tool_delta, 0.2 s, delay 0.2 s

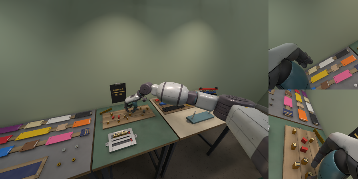R -32 522 577, -3 100 0, -97 -3 24, 12, tips 21 35 154, 23 81 155, 9 54 93. L -508 119 182, 0 100 0, 35 0 -94, 119, tips 22 14 152, 30 -130 154, 6 -130 154. Camera 597, 0 48 88, 100 0 0

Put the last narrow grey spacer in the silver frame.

R441507509499501454501t500500500i500500500m500501500 L499500500500500500500
